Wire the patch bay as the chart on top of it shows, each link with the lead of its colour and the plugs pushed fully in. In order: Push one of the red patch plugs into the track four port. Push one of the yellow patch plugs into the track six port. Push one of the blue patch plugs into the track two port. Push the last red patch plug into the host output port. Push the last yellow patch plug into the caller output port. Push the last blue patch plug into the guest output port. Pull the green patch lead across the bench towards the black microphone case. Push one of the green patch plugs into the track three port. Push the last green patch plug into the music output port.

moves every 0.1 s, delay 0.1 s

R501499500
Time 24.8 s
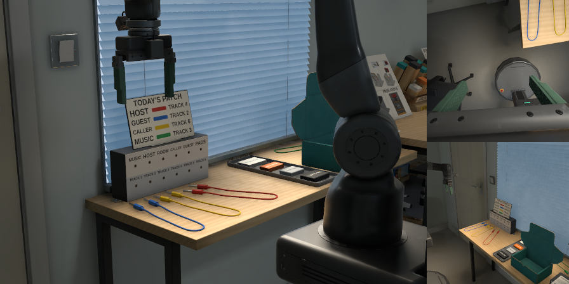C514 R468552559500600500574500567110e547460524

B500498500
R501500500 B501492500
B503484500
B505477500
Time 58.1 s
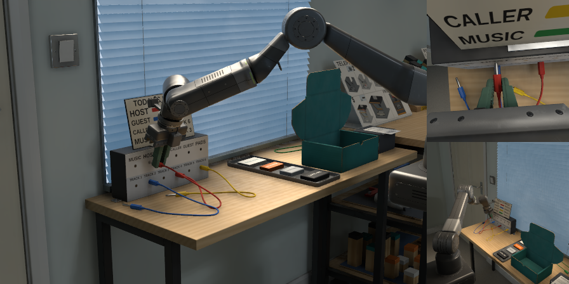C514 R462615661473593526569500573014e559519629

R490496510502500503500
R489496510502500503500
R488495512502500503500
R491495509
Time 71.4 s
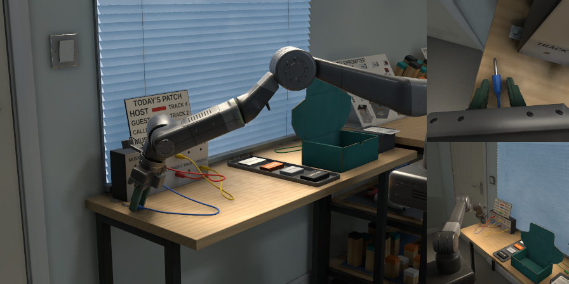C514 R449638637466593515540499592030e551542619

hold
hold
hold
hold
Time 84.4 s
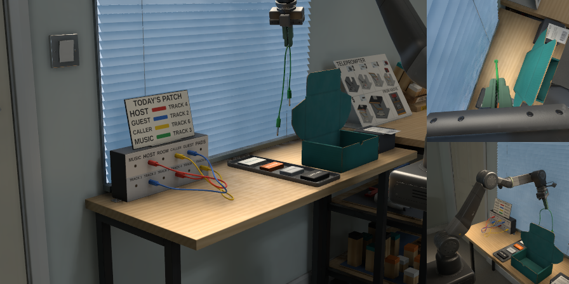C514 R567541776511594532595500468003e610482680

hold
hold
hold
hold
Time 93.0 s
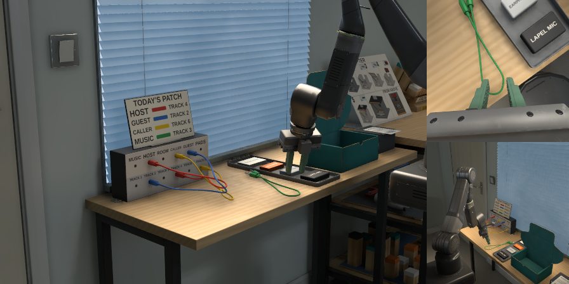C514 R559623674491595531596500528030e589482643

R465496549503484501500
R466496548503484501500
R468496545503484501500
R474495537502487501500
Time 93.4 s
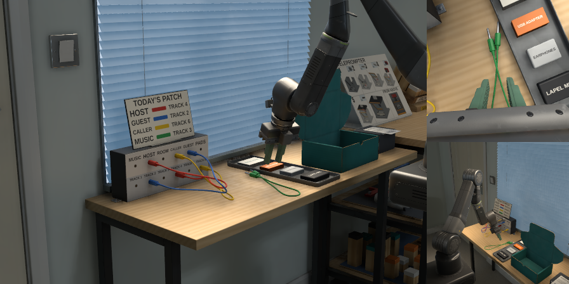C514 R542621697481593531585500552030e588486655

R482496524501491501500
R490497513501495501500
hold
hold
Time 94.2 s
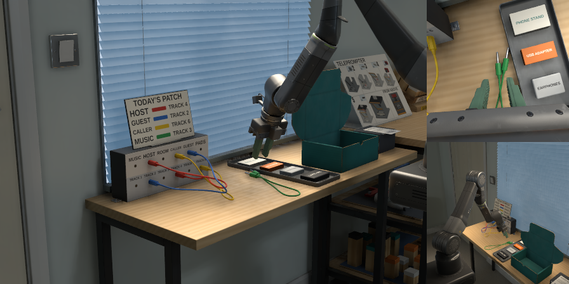C514 R537620704478593530580500559030e587488658

R486522520
R482528525500499500500
R485528521
R491522513
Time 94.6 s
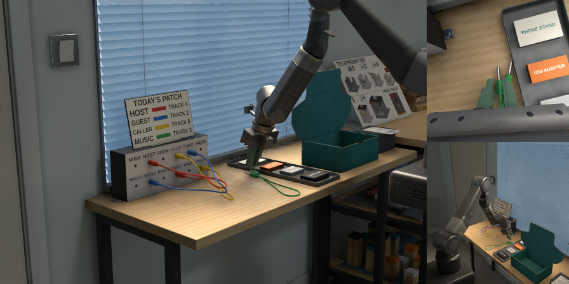C514 R530631713478593529580500561014e580497664

R496515506
R498510503
R500509503500500500486
hold
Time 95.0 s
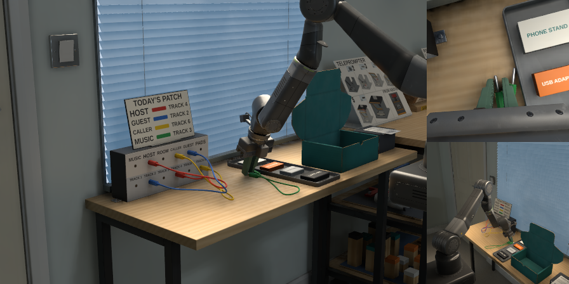C514 R528638716478593529580500561014e576505668

hold
hold
R501499500
hold
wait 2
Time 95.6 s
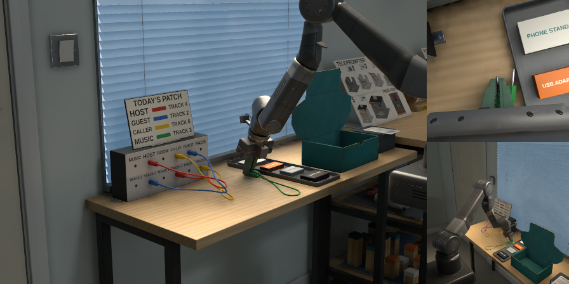C514 R528638717478593529580500561005e576505668

R497499496500498500500
R493499493500496500500
R490499491501495500500
R488499490500495501500
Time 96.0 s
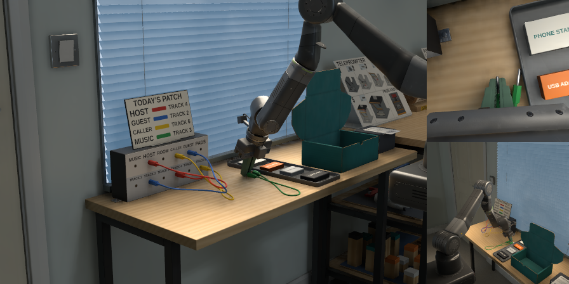C514 R525638714476593529576500565005e575505666

R489499490500495501500
R492499492500496500523
hold
R500499499500499500500
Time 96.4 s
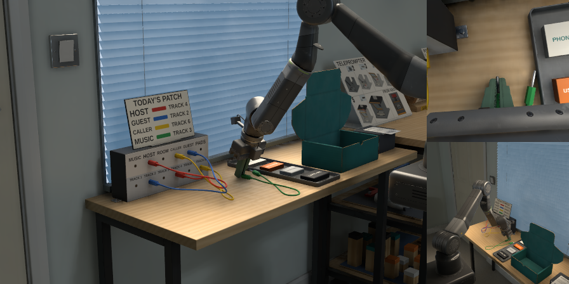C514 R521638711474593527573500569007e573506664

hold
R502498499
R503492498
R506485494
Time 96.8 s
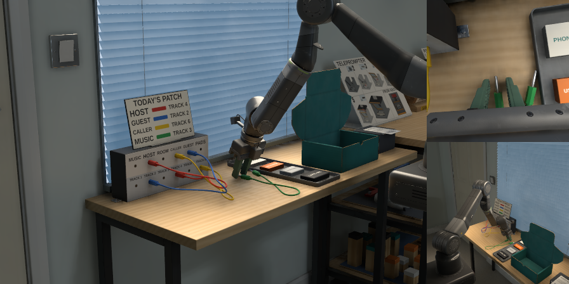C514 R521637711474593527572500569028e573506664

R515477486
R522474479
R519479481
R513487487
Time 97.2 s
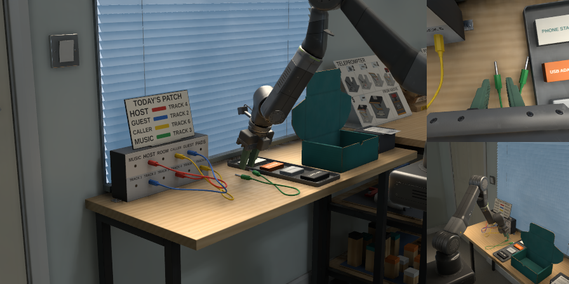C514 R528627703474593527572500569028e580494659

R507495493
R503498498
hold
hold
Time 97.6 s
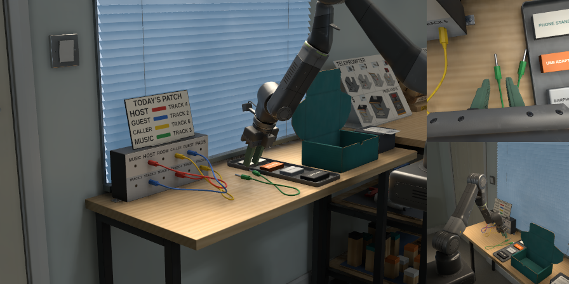C514 R530626702474593527572500569028e582493658

R500506502500499500503
R498514504500497500500
R495522506500497500500
R494525506500498500500
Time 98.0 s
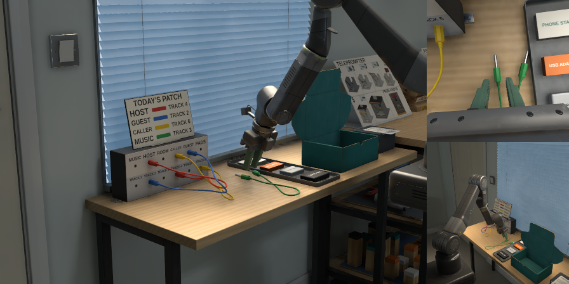C514 R529630703474593526571500571031e580495659

R495520505
R497512504
R499505502
hold
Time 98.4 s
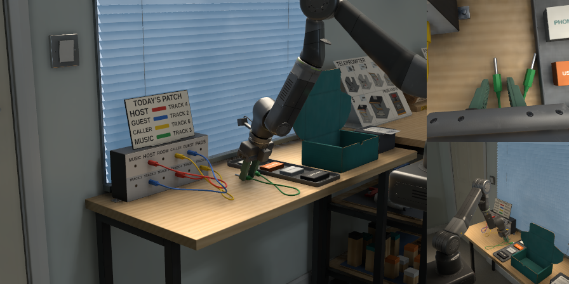C514 R526638705474593526570500572031e575503663

hold
R501499500500500501469
hold
hold
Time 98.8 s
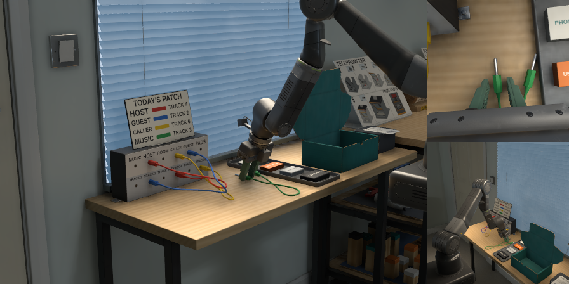C514 R526638705473593526570500572031e575503664

hold
hold
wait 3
R502491499
R501481497
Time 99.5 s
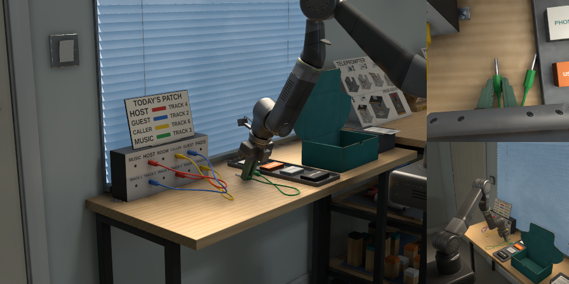C514 R526638705473593526570500572014e576502664

R497465494
R493452491
R486447485
R479451479500499499500
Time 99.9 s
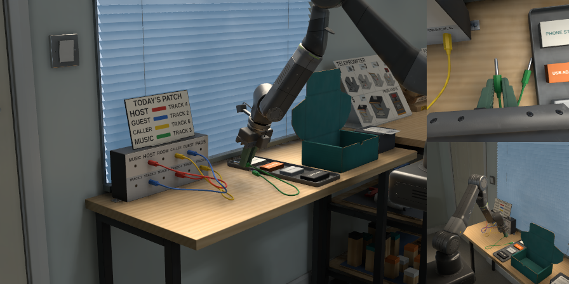C514 R524621702473593526570500572014e583490654

R468465470
R460481462
R457493458
R456498458
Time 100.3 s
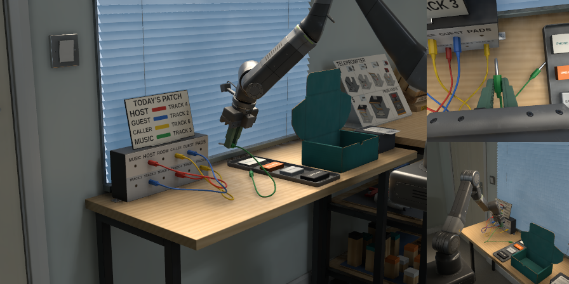C514 R508608688473593526569500572014e581489643

R456500458
R457504459
R461517465
R466531472
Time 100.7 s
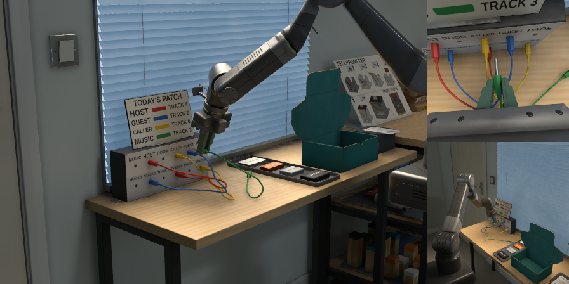C514 R491609672474593526569499572014e574496635

R475540484
R483540495
R488528503
R490513507
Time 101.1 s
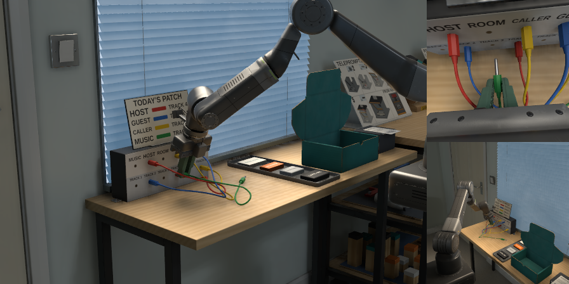C514 R478627664474593526569499572014e561514632

R495503505
R499500502
hold
hold
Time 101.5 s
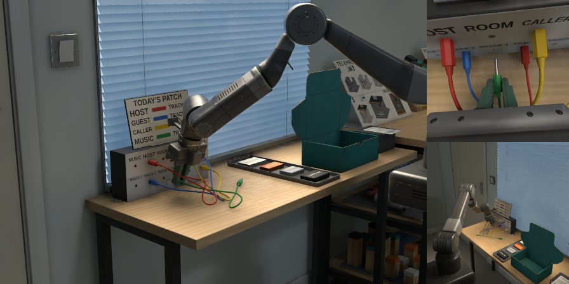C514 R475629666473593526569500572014e560516633

hold
hold
R502499500
R502498500
hold
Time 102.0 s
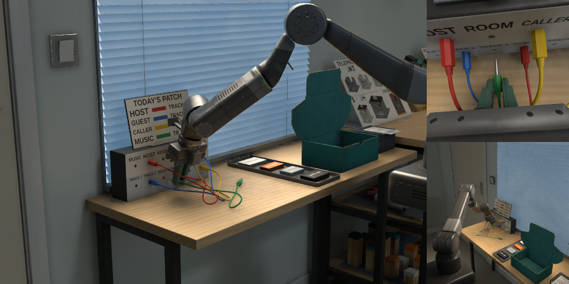C514 R476629666473593526569500572014e560516633

hold
hold
R498500503
R494501506
R492500508
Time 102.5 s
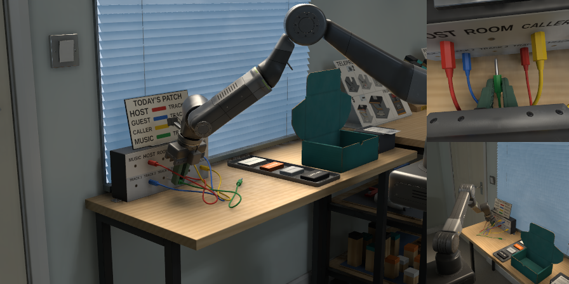C514 R474630668473593526569500572014e559518633

R492499508
R491499509
R489498511
R489499511501499502500
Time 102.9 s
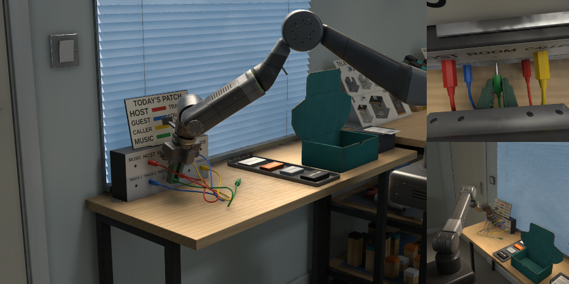C514 R470629671473593526569500572014e558520635

R491497510502499503500
R490497510502500503500
R489496511
R491496509502500503500
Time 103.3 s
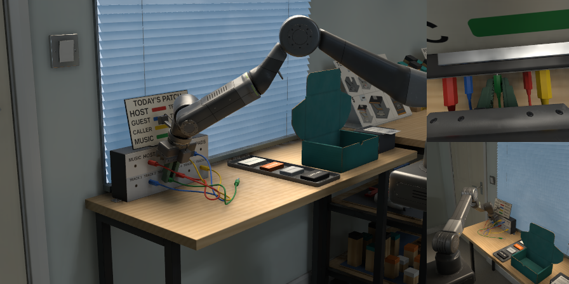C514 R467630674472592526569500573014e557524637

R494496507502500503500
R498498502501500502500
R502499498500500501500
R503499498500500500500
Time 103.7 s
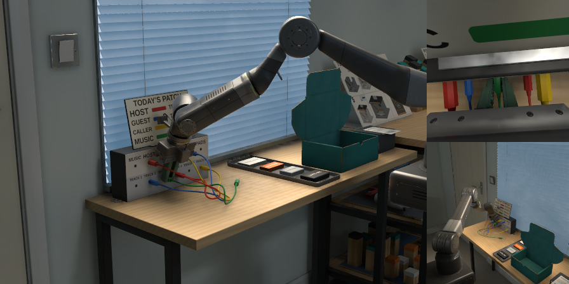C514 R467629674473593526569500573014e557524637

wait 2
R503499499500500500516
hold
R503499499
hold
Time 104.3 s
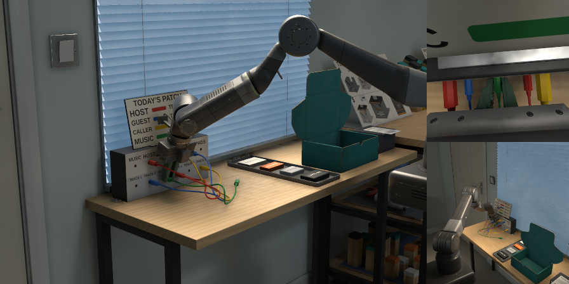C514 R467629674472592526569500573014e557524637

hold
hold
R502498499
R505491497500501500500
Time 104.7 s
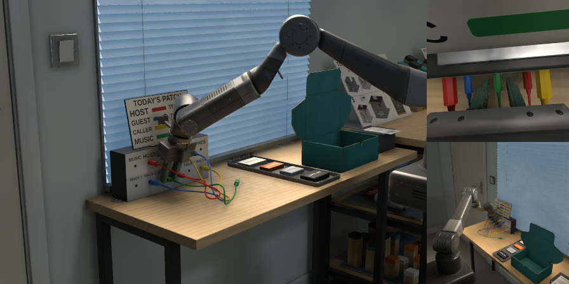C514 R468630674473593526569500573030e557524637

R509481495500503500500
R517466491500509500500
R528457490500517500500
R542459496500525500500
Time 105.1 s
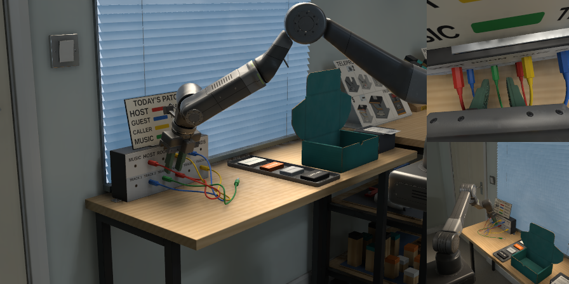C514 R473619671475593529576500565030e560516635

R554469506500530500500
R561483515500531500500
R564494520500529499500
R562503522500528499500
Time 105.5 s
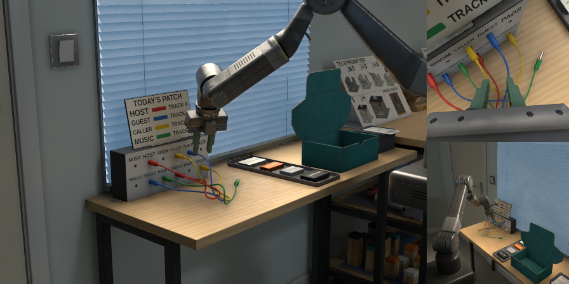C514 R497608674489593536596500527030e571498633

R556508520500527500500
R540512513500521500500
R522513506500514499500
R509509502500507499500
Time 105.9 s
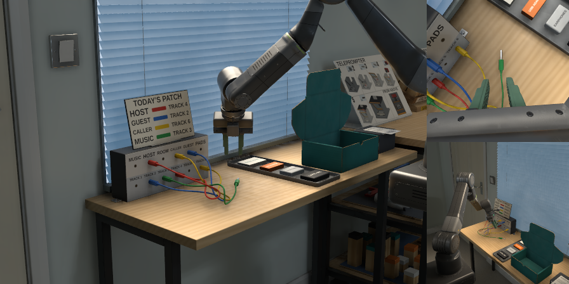C514 R517612681502593538600500492030e577492637

hold
R502499500
hold
R501500501
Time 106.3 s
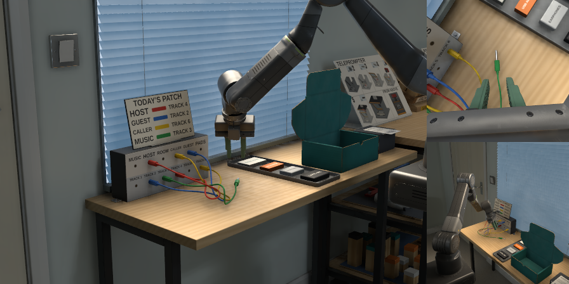C514 R518614681504593537599500489030e576494637

R501506503
R501515506
R502529512500501500500
R502540517500502500500
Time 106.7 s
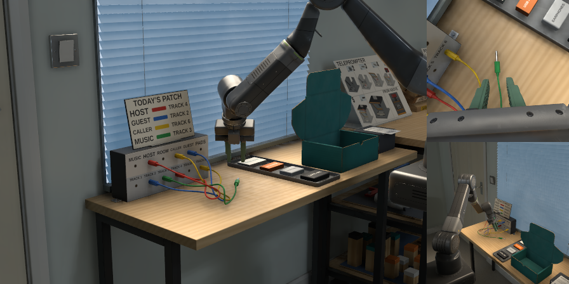C514 R518621684505593537599500488030e572498640

R502541517
R503534514500501501500
R503523509
R502513505
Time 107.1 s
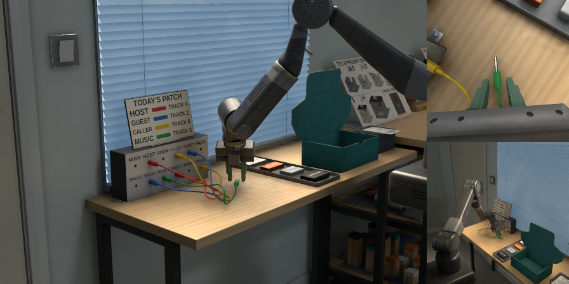C514 R519636690505593537599500486030e566507644

R501505503
R501501501
hold
R501499500500500500470
hold
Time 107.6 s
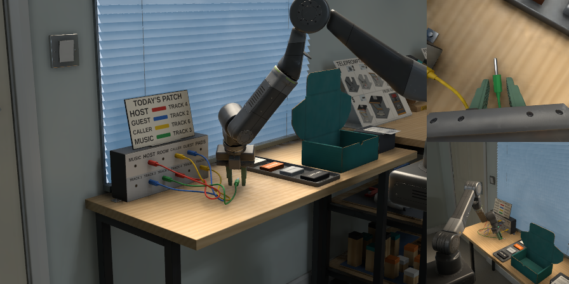C514 R519638691505593537599500486030e565510646

hold
hold
hold
hold
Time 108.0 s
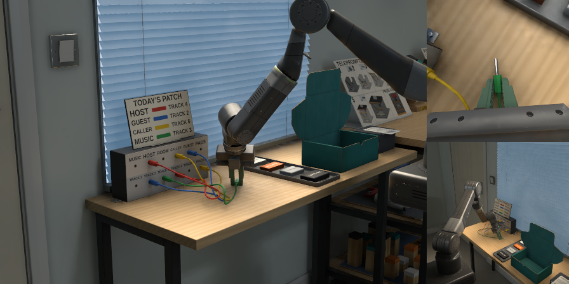C514 R519638691505593537599500486014e565510646

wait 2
R501491498500499500500
R499481497500498500500
R495465494500493500500
R490453492500487500500
R484447487500483500500
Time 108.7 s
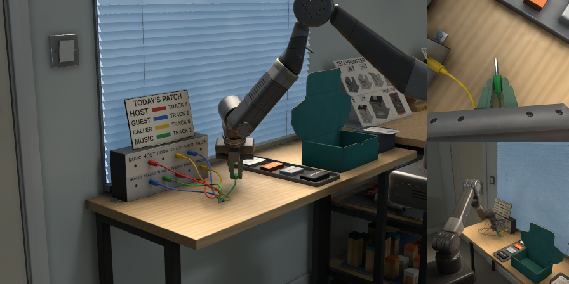C514 R518630689503593537600500491014e568504644

R477450480500481500500
R467464472500481500500
R459481464500481500500
R454492461500482500500
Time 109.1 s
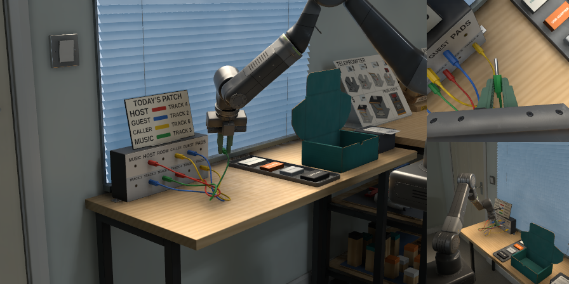C514 R507610681493593537598500519014e575494637

R454497459500482500500
R454499459500482501500
R454499459499483501500
R454500459499483501500
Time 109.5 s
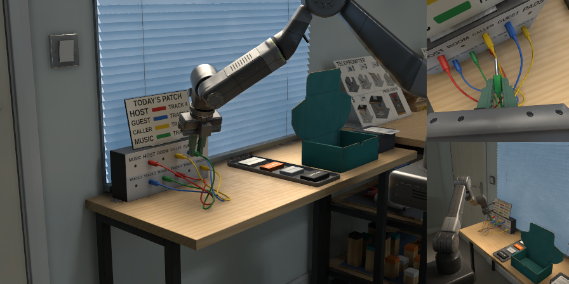C514 R486608663483593534589499545014e569501628

R454502461500483501500
R459509471500484500500
R466515482500486500500
R477513496499491501500
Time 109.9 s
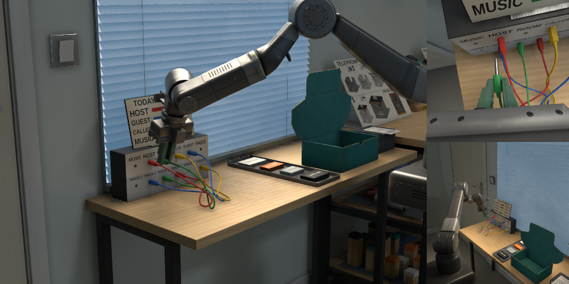C514 R465610647476593528575499566014e561514621

R486507505500496501500
R494502506
hold
hold
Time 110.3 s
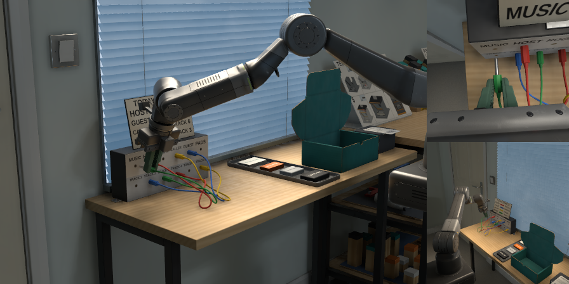C514 R458615647473593526569500573014e557522622

hold
R498499504
R494500508
R492500509
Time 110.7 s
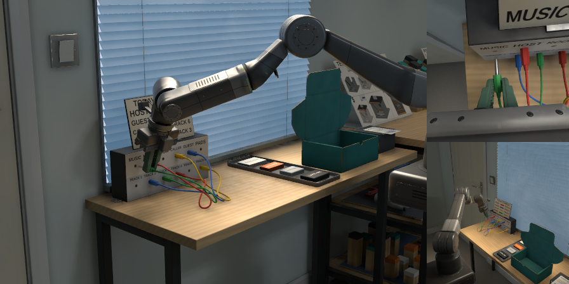C514 R456615649473593526569500573014e556524623

R493499508500500501500
R491498509
R489498512
R490498511501500501500
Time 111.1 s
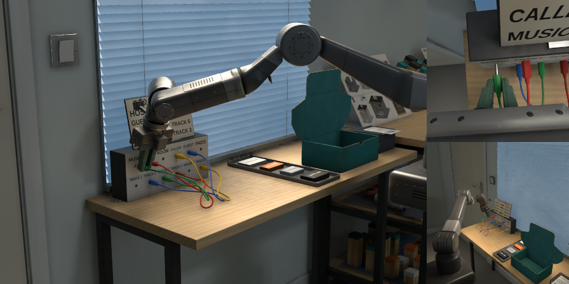C514 R452615652473593526569500573014e555528624

R491497510502500502500
R490497511502500503500
R489496511502500503500
R492496509
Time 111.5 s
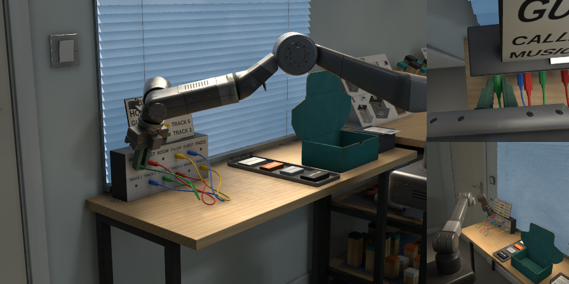C514 R449615655472592527569500573014e553534626

R493496507
R498497503500500502500
R502499499499500501500
R503499499
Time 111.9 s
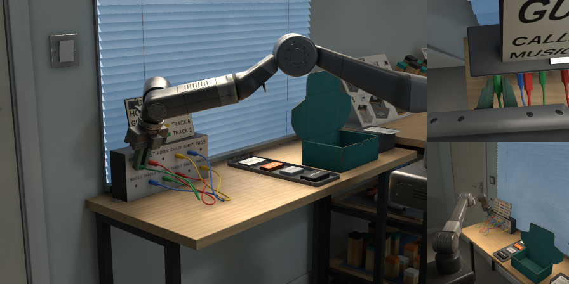C514 R449615655472592526569500573014e553534626

R503499500500500500500
hold
hold
R503499501500501499516
hold
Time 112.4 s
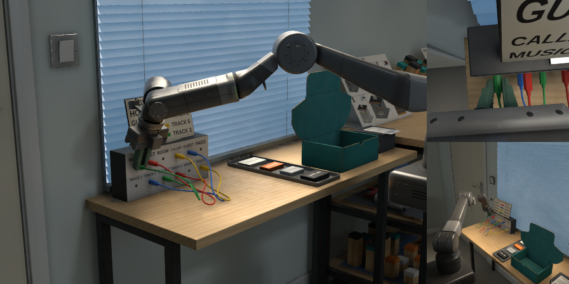C514 R449615655472592526569501573014e553533626

hold
hold
hold
hold
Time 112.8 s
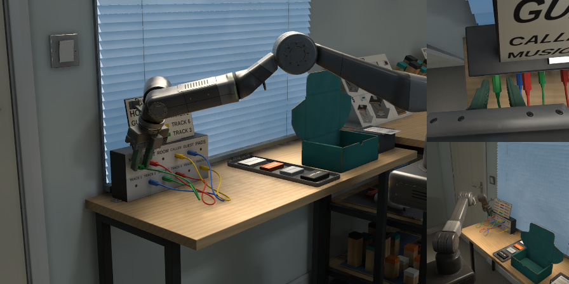C514 R450615655473593526569500572030e553533626

R502496498
R505490496
R513480494500500500540
R524471494500500500540
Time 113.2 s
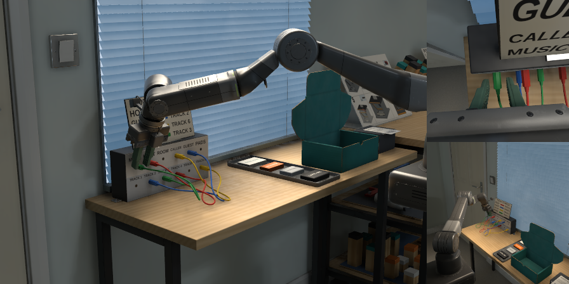C514 R452611654473593526569500572030e555528625

R535466494500500500540
R542464495500500500540
R544463496500500500540
R545464496500500500522
